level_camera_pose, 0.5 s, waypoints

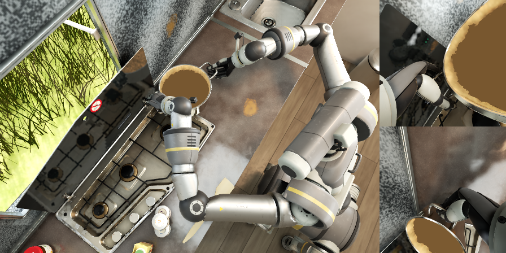R 64 870 600, -97 18 -14, 14 96 25, 0, tips 12 41 102, 18 44 106, 3 37 103, -10 38 103, -24 42 92. L -135 887 435, -22 98 1, 65 15 -75, 58, tips 12 -1 105, 18 -76 105, 4 -68 105, -11 -71 102, -23 -71 92. Camera 1933, -2 93 37, 100 2 0
R516717400403518486514596525000t500500500i500500500m500500500r500500500l500500500 L466722359478598501565515425058t500500500i500500500m500500500r500500500l500500500

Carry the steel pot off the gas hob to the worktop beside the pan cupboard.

R535719424403518486515596524000t507527482i497473485m501494497l501496499 L485723382479598501565515426043t500462497i499522499m500514496r501509500
